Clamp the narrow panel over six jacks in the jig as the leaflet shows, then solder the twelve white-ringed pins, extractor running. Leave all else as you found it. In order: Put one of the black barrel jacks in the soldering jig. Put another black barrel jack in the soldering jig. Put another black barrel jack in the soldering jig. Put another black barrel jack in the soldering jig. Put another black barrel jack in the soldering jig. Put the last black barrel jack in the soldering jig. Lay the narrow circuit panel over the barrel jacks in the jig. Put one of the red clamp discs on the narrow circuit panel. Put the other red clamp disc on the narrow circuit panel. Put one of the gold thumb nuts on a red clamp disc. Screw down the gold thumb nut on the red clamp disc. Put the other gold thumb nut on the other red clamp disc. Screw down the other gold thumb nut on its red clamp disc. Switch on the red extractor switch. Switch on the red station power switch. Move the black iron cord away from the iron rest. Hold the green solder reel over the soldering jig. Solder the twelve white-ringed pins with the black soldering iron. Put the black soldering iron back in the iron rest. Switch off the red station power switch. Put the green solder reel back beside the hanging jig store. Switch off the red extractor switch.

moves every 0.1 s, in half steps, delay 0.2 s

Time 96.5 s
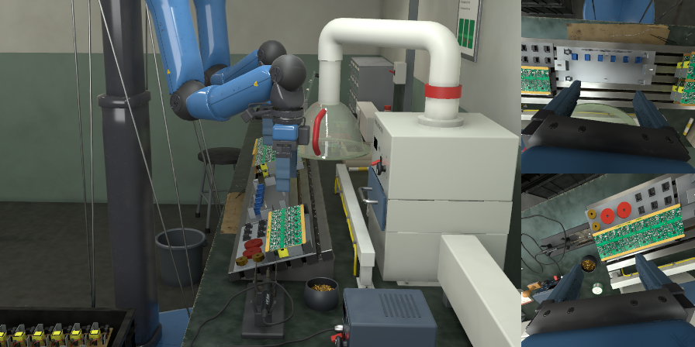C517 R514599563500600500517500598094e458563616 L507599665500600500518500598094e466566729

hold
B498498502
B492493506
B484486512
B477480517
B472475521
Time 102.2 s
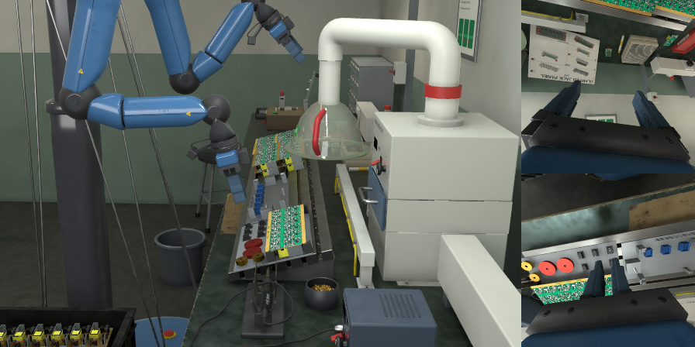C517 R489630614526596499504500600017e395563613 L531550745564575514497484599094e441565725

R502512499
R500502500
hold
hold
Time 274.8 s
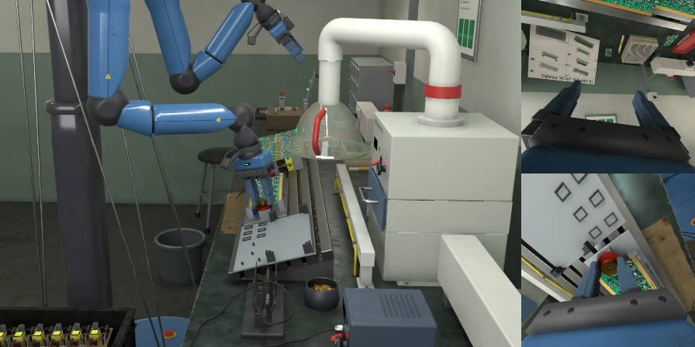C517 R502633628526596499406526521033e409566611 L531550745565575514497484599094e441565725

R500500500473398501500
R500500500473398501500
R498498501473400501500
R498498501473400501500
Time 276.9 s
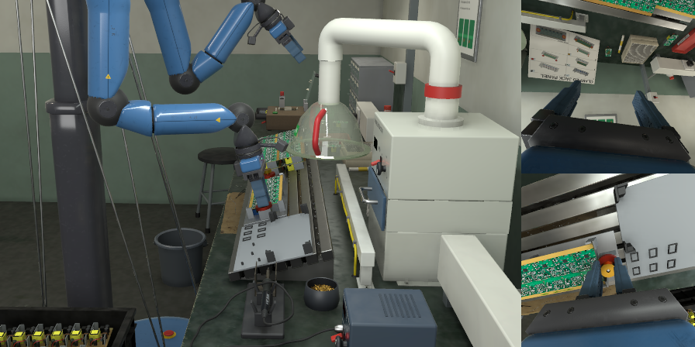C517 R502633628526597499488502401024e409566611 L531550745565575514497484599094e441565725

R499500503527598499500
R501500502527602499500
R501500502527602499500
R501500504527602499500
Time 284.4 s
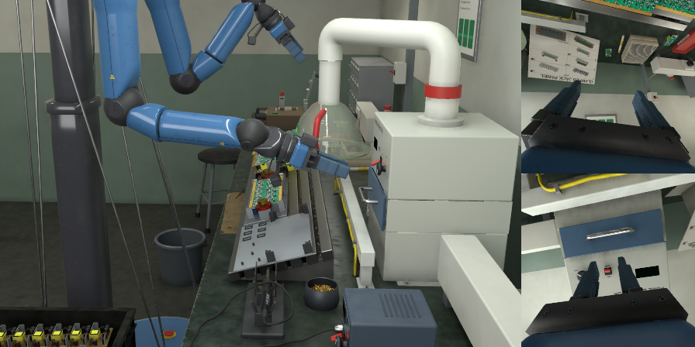C517 R549600591594535496504501600036e418566614 L531550745565575514497484599094e441565725

R501500502
hold
hold
R500500500
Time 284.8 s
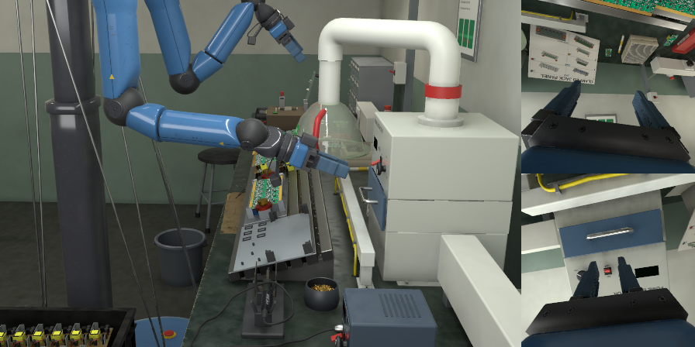C517 R549600591594535496504501600036e418566614 L531550745565575514497484599094e441565725

R511502502
R528504507501500497500
R549506512
R562508514
R557504509
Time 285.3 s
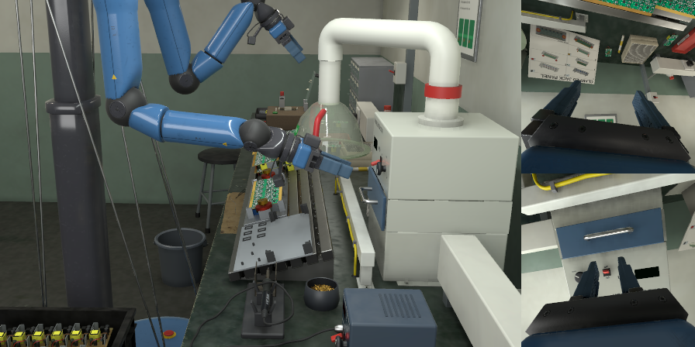C517 R553600593594534496504500600036e423566613 L531549745565575514497484599094e441565725

R542496504
R522486501
R504478499
R496478499
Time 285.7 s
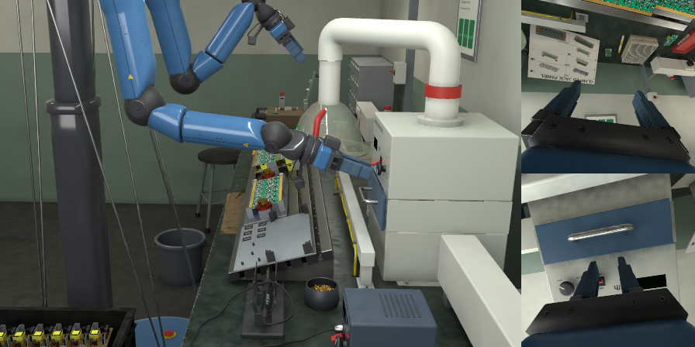C517 R565601594594534496504500600036e432565611 L532550745564575514497484599094e441565725

R491482499
R468494501
R444498499501500502500
R431496485501500504500
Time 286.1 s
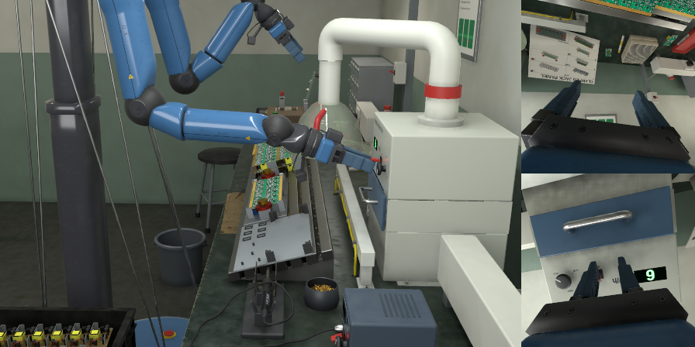C517 R563597594594534496504500600036e428566612 L531549745565575514497484599094e441565725

R426494465500500506500
R441494436500500513500
R460494412500500519500
R472494399501500521500
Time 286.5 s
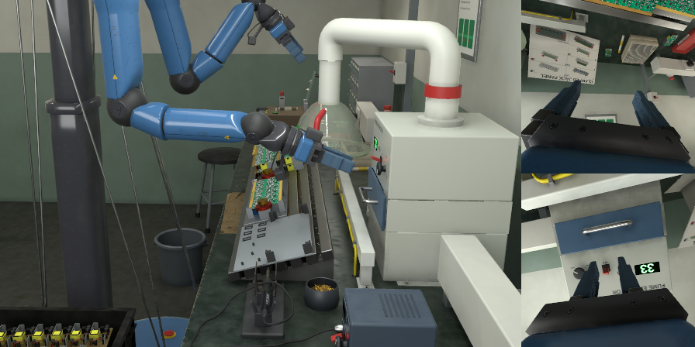C517 R548596589592538497504500600036e418566614 L531550745565575514497484599094e441565725

R475496396502500523500
R477496396502500523500
R475494394499502522500
R472492393499502522500
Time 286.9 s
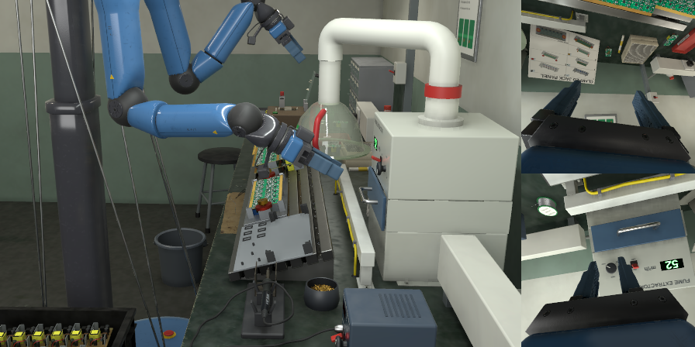C517 R542595567585552498503500600036e425566610 L531550745565575514498484599094e441565725

R473492395502500523500
R473492395502500523500
R473494397500502523500
R473494397500502523500
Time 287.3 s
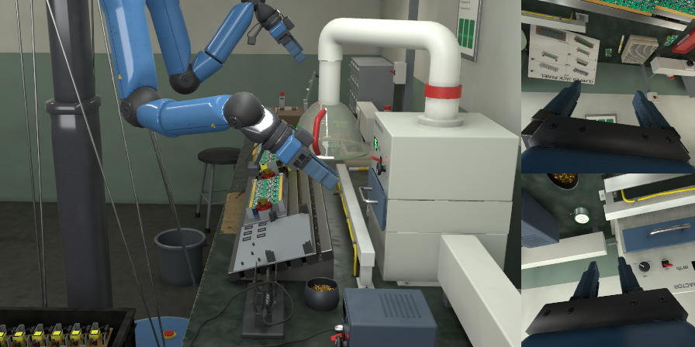C517 R536594544576565498503500600036e435564599 L531550745565575514497484599094e441565725

R473494397500500523500
R471492398500500523500
R470490398501500521500
R470492400501500521500
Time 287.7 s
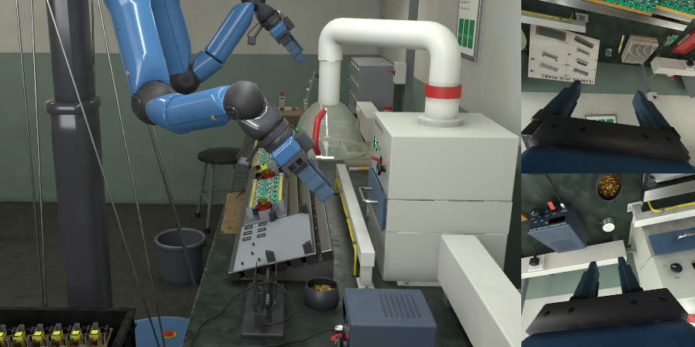C517 R530593522564577498503500600036e444557582 L531550745565575514498484599094e441565725

R472492406501502521500
R477492419500502517500
R481494437498500513500
R487496458500500511500
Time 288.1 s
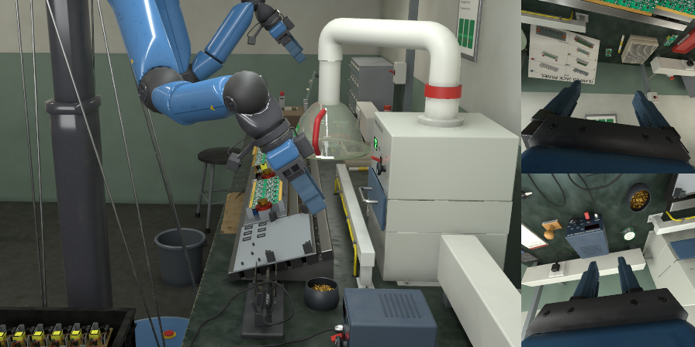C517 R524591500551586498504499600036e450547566 L531550745565575514498484599094e441565725

R493496475
R497498491499500503500
R499498498
hold
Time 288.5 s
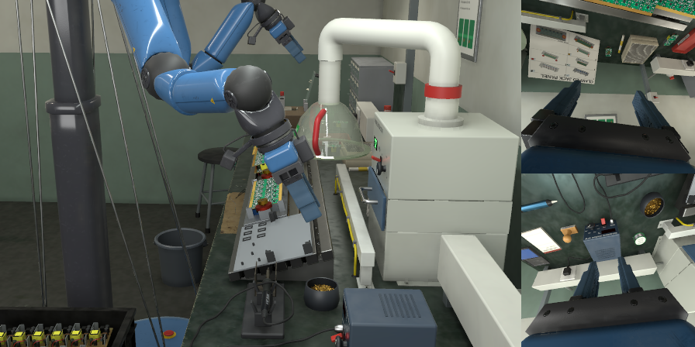C517 R522590492546589499504500600036e452542560 L531550745565575514497484599094e441565725

hold
hold
R500506500 L500504500
R500516500e500516500 L500514500e500516500
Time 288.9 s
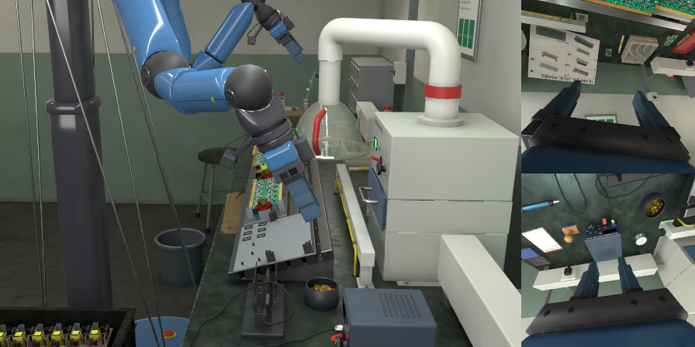C517 R522590492546589498504500600036e453542561 L531550745565575514497484599094e441565725

R500526500e500530500 L500526500e503530501
R500534500e500538500 L500536500e503538501
R500542500e500540500 L500544500e496540499
R500552500e500540500 L500554500e489542498
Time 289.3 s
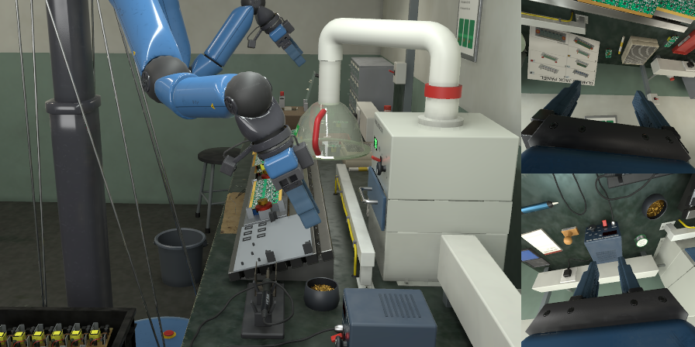C517 R522596492546589498504500600036e453547561 L531555745565575514497484599094e441570725

R500548500e500540500 L500548500e493542498
R500540500e500540500 L498540501e500540500
R498538501e500540500 L498536501e503540501
R498540501e500540500 L500540500e500540500
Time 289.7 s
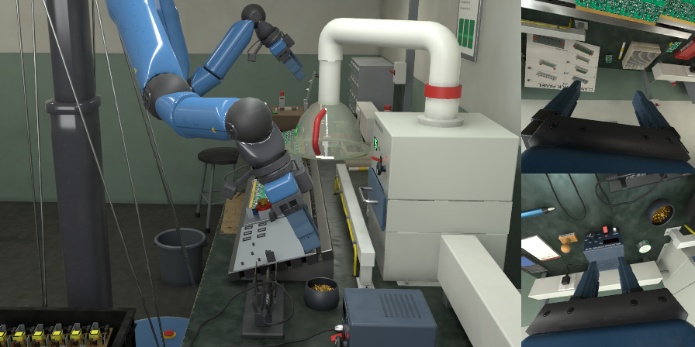C517 R522606492546589498504500600036e453556561 L531566745565575514497484599094e439579725

R500538500e500540500 L500538500e502540499
R500538500e500540500 L500538500e502540499
R500538500e500540500 L500538500e503540501
R500540500e500540500 L500540500e500540500
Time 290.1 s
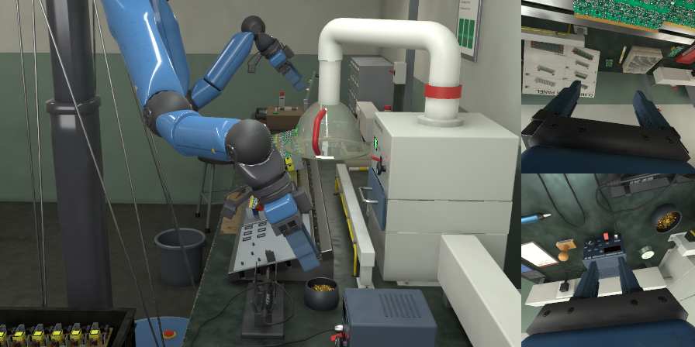C517 R522614492546589498504500600036e453565561 L531573745565575514497484599094e439588725

R500540500e500540500 L500540500e500540500
R500540500e500540500 L498540501e500540500
R500538500e500540500 L498538501e500540500
R498536501e500540500 L500538500e503540501
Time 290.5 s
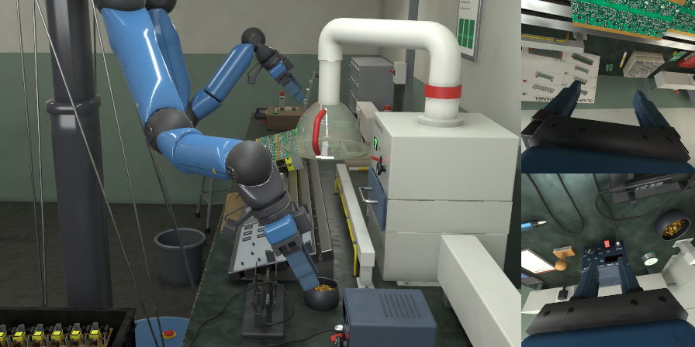C517 R522623492546589498504500600036e453574561 L531582745565575514497484599094e439597725

R498538501e500540500 L500538500e503540501
R500540500e500540500 L500540500e500540500
R500538500e500540500 L500538500e502540499
R500536500e500540500 L500536500e503540501
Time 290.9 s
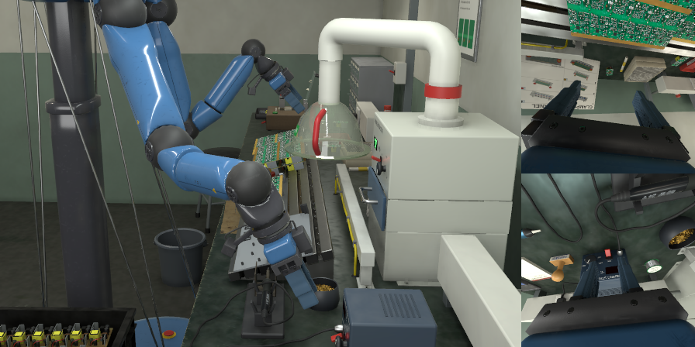C517 R522632492546589498504500600036e453583561 L531591745565575514497484599094e439606725

R500532500e500540500 L500532500e507538502
R500522500e500534500 L500522500e510532503
R500510500e500518500 L500510500e507518502
hold
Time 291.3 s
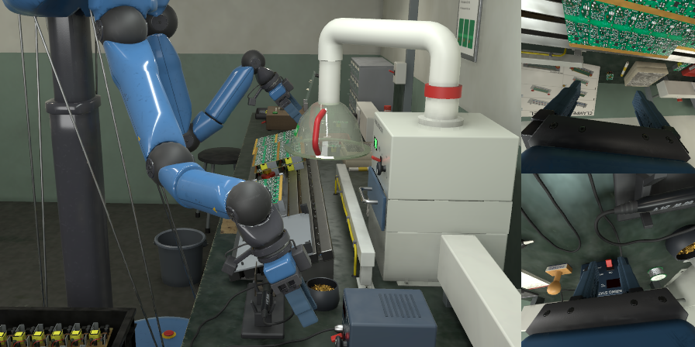C517 R522640492546589498504500600036e453591561 L531599745565575514497484599094e441614725

hold
L498502501
hold
R500500500500500500488
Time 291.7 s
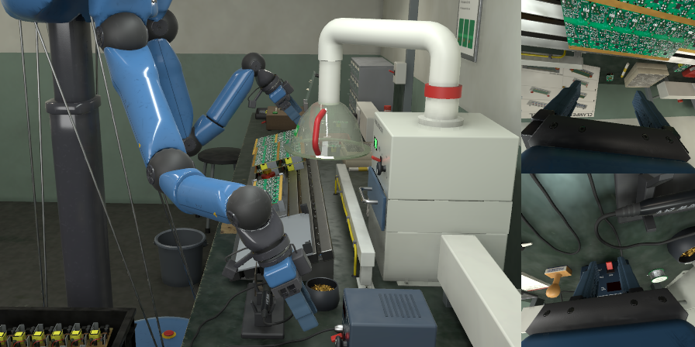C517 R522640492546589498504500600036e453592560 L531599745565575514497484599094e441615725

R503504501
R508510499
R518522498
R528534496501502502500
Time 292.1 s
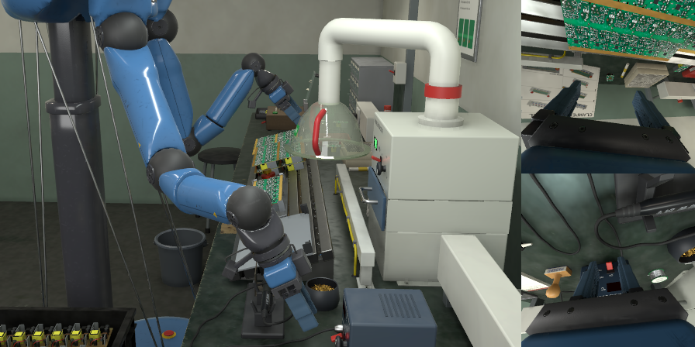C517 R522641492546589498504500600036e453591560 L531600745565575514497484599094e441615725

R533536497
R529530498
R523522500
R515514499
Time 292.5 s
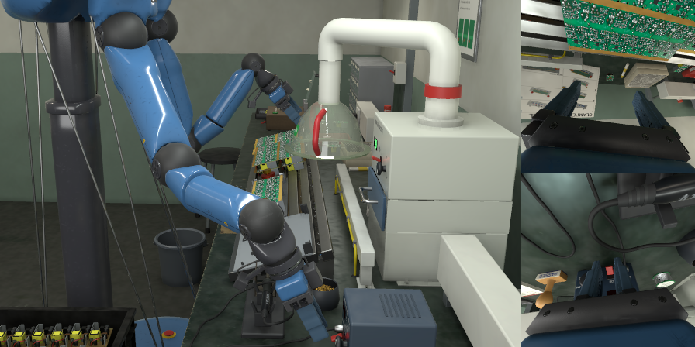C517 R529649491545589498504500600024e458586558 L531600745565575514497484599094e441615725

R506506500
hold
R500500500
hold
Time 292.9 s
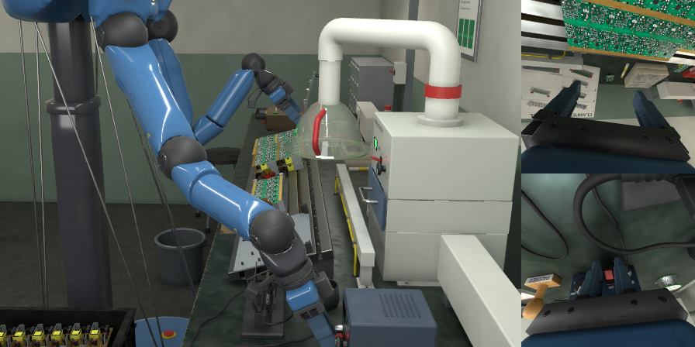C517 R531651491545589498504500600024e459584557 L531600745565575514497484599094e441615725

R500500500500500500487
hold
hold
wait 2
R501494502
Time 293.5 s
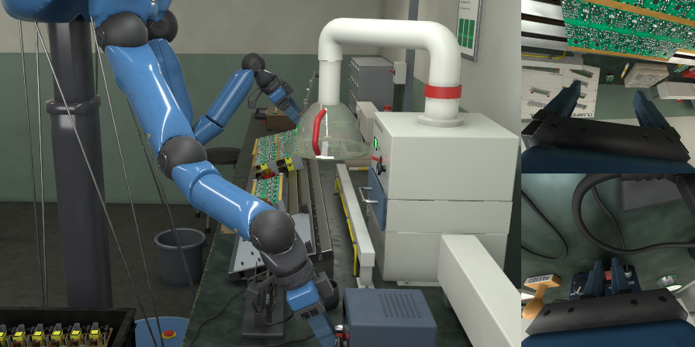C517 R531651491545589498505500600014e459584557 L531600745565575514497484599094e441615725

R501486502
R501480502
R501474502
R502476499
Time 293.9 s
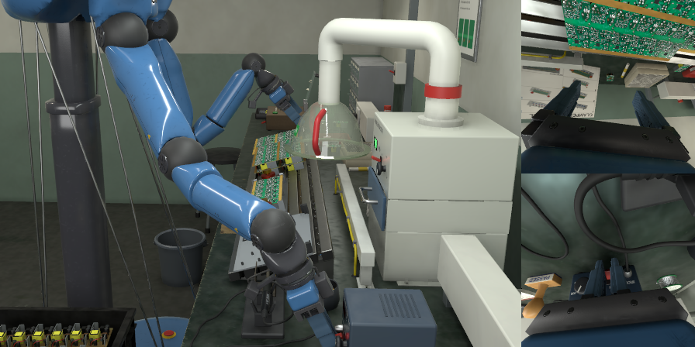C517 R531650491544590498504500600014e459585557 L532600744564575514498484599094e441615725

hold
hold
hold
hold
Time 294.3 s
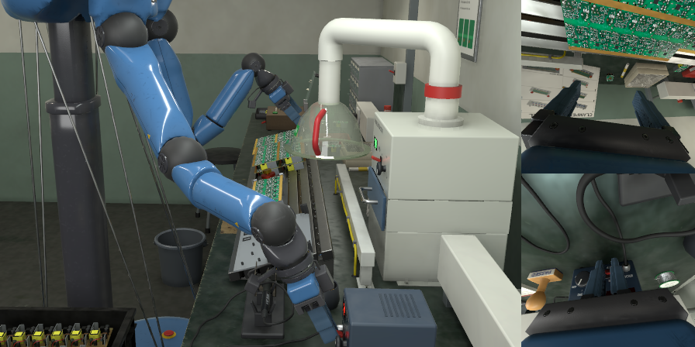C517 R531647491544590498504500600014e459584557 L531600745565575514497484599094e441615725

R500496500499500498522
hold
hold
hold
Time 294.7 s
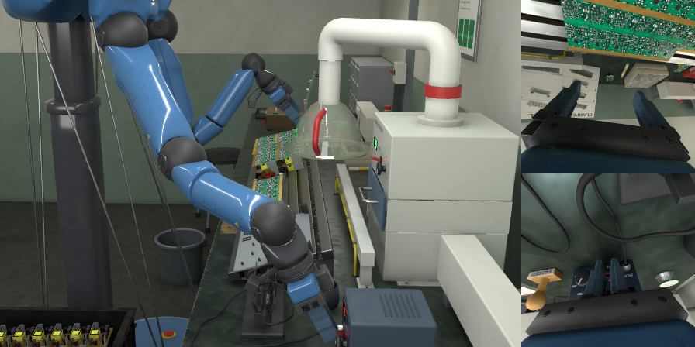C517 R531647491545589498504500600014e459585557 L531600745565575514497484599094e441615725

hold
hold
hold
R490496502
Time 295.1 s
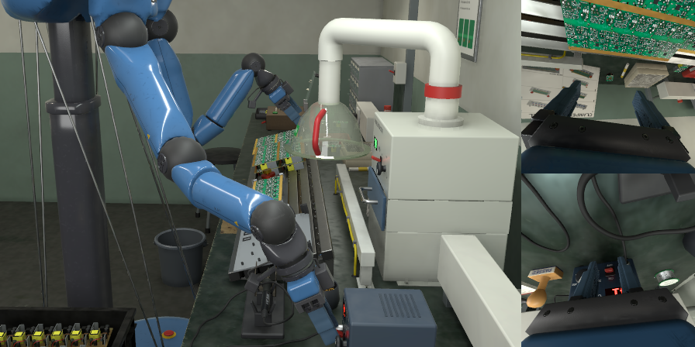C517 R531647491545589498504500600036e459585557 L531600745565575514497484599094e441615725

R477488502
R455474504
R432458506
R421450522
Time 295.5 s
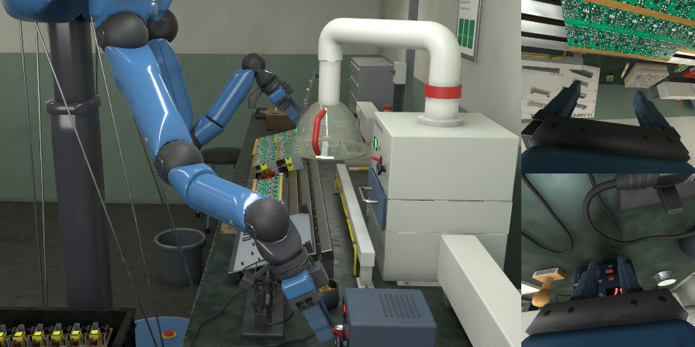C517 R526644491545589498504500600036e455589559 L531600745564575514497484599094e441615725

R424450542
R429452558
R435452566
R435460574503500501500
